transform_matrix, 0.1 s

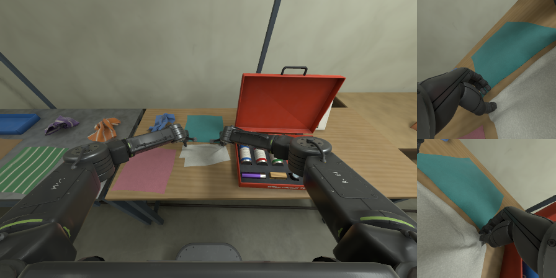R 639 -77 18, 0 0 -100, 100 3 0, 0, tips 12 34 104, 19 42 105, 4 41 105, -11 38 102, -24 40 92. L 635 127 33, 0 0 -100, -100 0 0, 26, tips 12 -20 105, 18 -59 105, 3 -58 105, -10 -59 102, -23 -61 92. Base. Head 0 49. Camera 134 0 641, 66 0 -75, 0 -100 0
right matrix: -0.027 1.000 -0.002 0.639 1.000 0.027 -0.003 -0.077 -0.003 -0.002 -1.000 0.018; gripper: 0.000; thumb: 0.012 0.034 0.104; index: 0.019 0.042 0.105; middle: 0.004 0.041 0.105; ring: -0.011 0.038 0.102; little: -0.024 0.040 0.092
left matrix: 0.000 -1.000 -0.002 0.635 -1.000 0.000 0.005 0.127 -0.005 0.002 -1.000 0.033; gripper: 0.026; thumb: 0.012 -0.020 0.105; index: 0.018 -0.059 0.105; middle: 0.003 -0.058 0.105; ring: -0.010 -0.059 0.102; little: -0.023 -0.061 0.092
base: 0.000 0.000 0.000
head: 0.002 0.851

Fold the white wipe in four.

right matrix: -0.027 1.000 -0.001 0.639 1.000 0.027 -0.004 -0.076 -0.004 -0.001 -1.000 0.018; thumb: 0.018 0.069 0.083; index: 0.015 0.020 0.093; middle: 0.004 0.031 0.099; little: -0.023 0.041 0.092
left matrix: -0.078 -0.997 -0.002 0.610 -0.997 0.078 0.005 0.138 -0.005 0.003 -1.000 0.037; index: 0.017 -0.058 0.106; middle: 0.003 -0.059 0.105; little: -0.024 -0.061 0.092
head: 0.004 0.850
